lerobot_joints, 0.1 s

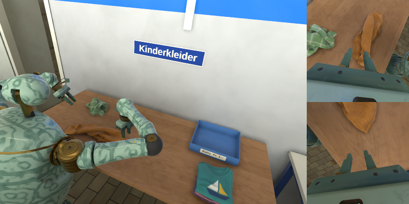R joints 112 60 -89 121 133 -112 18, 454 -253 960, 6 3 -100, 98 -18 5, 36. L joints 117 69 -95 114 133 -71 -7, 505 221 1008, 24 -57 -79, -93 -37 -1, 34. Torso joints 232. Base. Camera -220 -704 1665, 79 34 -51, 43 -90 6
{"right_j1.pos": 111.8, "right_j2.pos": 60.0, "right_j3.pos": -89.1, "right_j4.pos": 121.0, "right_j5.pos": 132.8, "right_j6.pos": -112.1, "right_j7.pos": 18.0, "right_grip.pos": 33, "left_j1.pos": 117.0, "left_j2.pos": 69.1, "left_j3.pos": -95.0, "left_j4.pos": 114.4, "left_j5.pos": 133.1, "left_j6.pos": -71.1, "left_j7.pos": -7.0, "left_grip.pos": 31, "t1.pos": 231.5, "forward.pos": 0.0, "left.pos": 0.0, "turn_left.pos": 0.0}

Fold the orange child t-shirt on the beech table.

{"right_j1.pos": 109.4, "right_j2.pos": 58.7, "right_j3.pos": -88.2, "right_j4.pos": 120.0, "right_j5.pos": 130.7, "right_j6.pos": -111.4, "right_j7.pos": 12.8, "right_grip.pos": 33, "left_j1.pos": 116.9, "left_j2.pos": 62.9, "left_j3.pos": -96.0, "left_j4.pos": 111.1, "left_j5.pos": 133.0, "left_j6.pos": -74.7, "left_j7.pos": -6.0, "left_grip.pos": 31, "t1.pos": 231.5, "forward.pos": 0.0, "left.pos": 0.1, "turn_left.pos": 0.0}
